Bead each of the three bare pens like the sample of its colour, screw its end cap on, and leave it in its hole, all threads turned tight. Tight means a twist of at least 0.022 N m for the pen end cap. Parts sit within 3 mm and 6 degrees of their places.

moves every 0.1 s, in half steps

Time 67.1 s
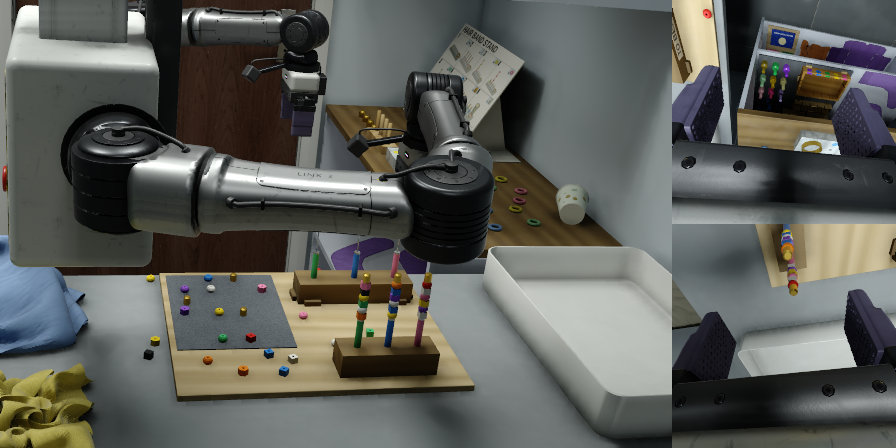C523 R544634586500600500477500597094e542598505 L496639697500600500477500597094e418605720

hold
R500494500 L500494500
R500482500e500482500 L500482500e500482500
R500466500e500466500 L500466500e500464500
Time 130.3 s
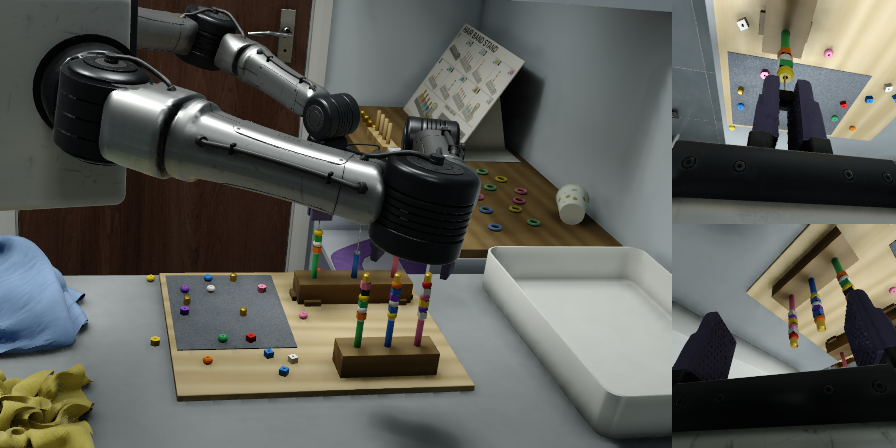C523 R543645567500600500407500537094e533590486 L510662643500600500523500403012e451601696

L500526500
L500524500
L500516500
hold
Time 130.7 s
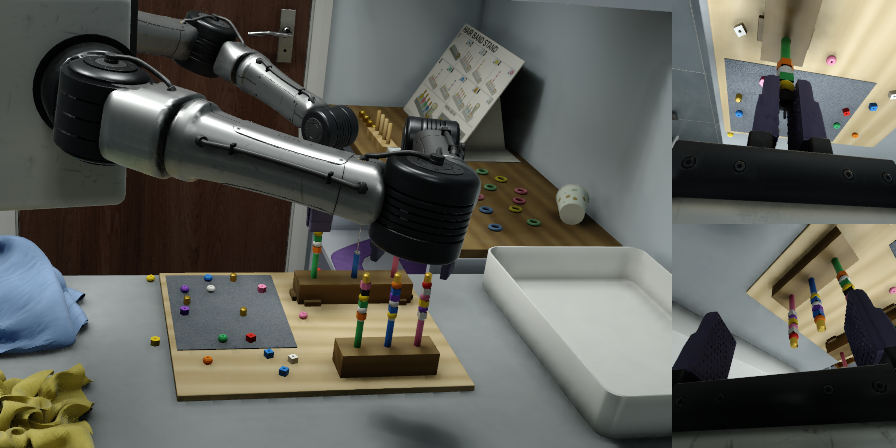C523 R543645567500600500407500537094e533590486 L510667642500600500523500403012e451604695

hold
hold
L500498500500500500515
Le502494500
L500500500
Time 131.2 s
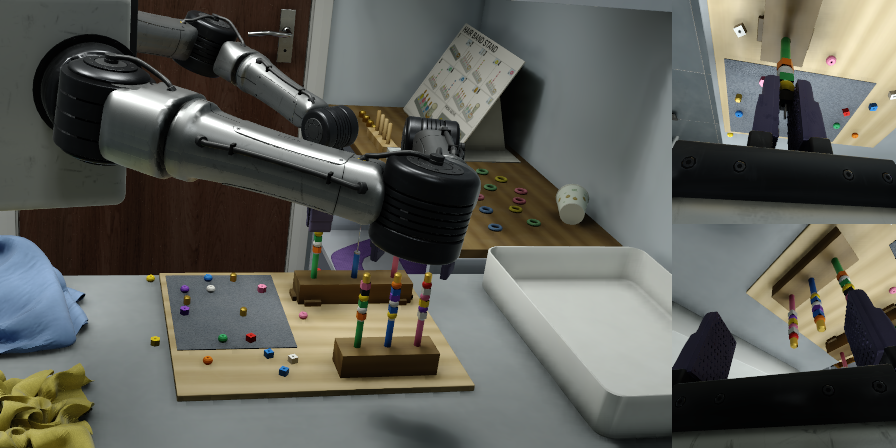C523 R543645567500600500407500537094e533590486 L510667643500600500523500403012e451603695

hold
hold
hold
hold
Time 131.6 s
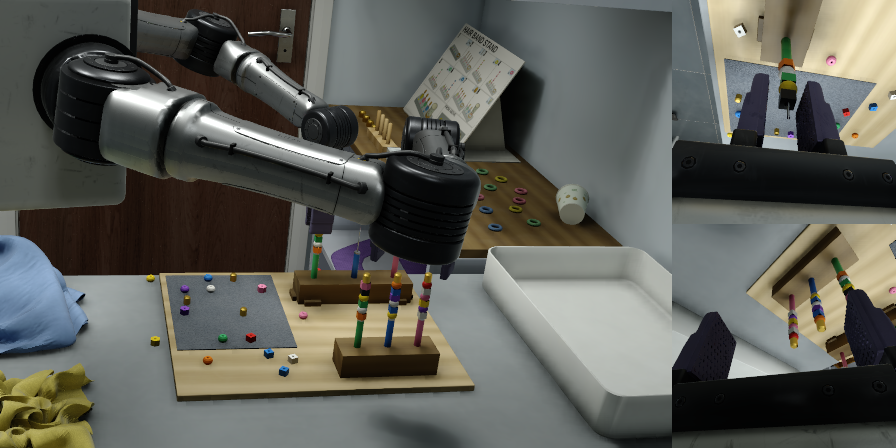C523 R543645567500600500407500537094e533590486 L510667642500600500523500403027e451603695

hold
L500488500
L500468500
L490452500500494500500
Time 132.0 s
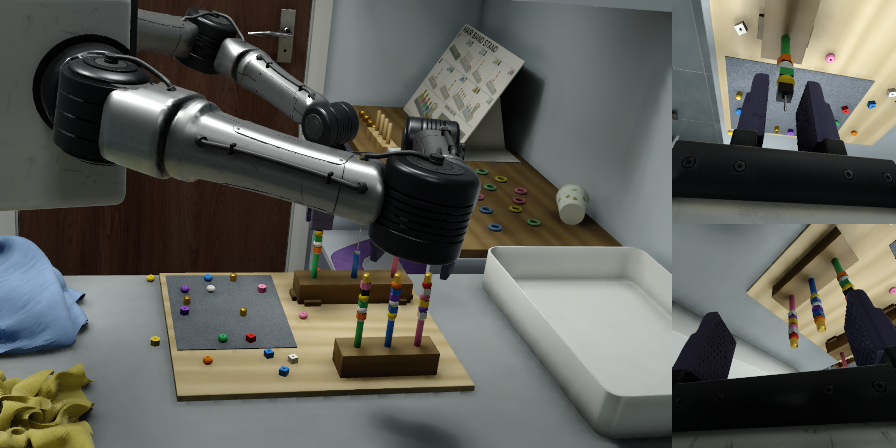C523 R543645567500600500407500537094e533590486 L510664642500600500523500403027e451602696

L471444499500486500500
L455466499500476500500
L442508500500470500500
L445548499500466500500
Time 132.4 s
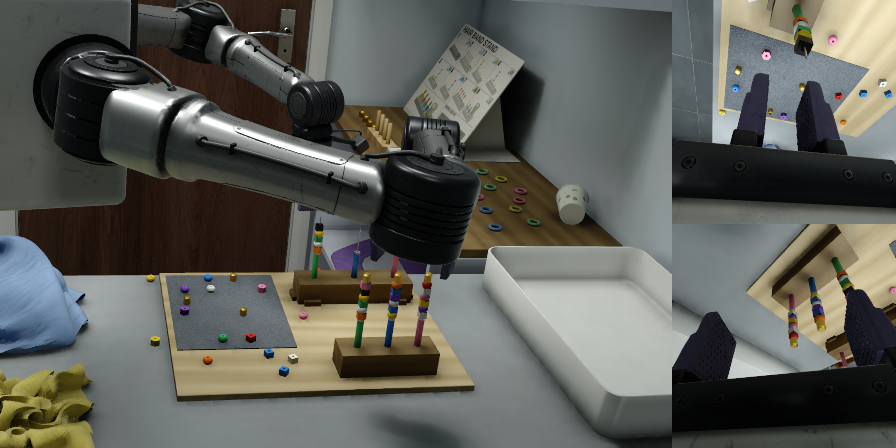C523 R543645567500600500407500537094e533590486 L502658642500600500538500407027e445600700

L455566497500464500500e473532508
L466574498500464502500
L471576499500464502500
L473576500500464500500
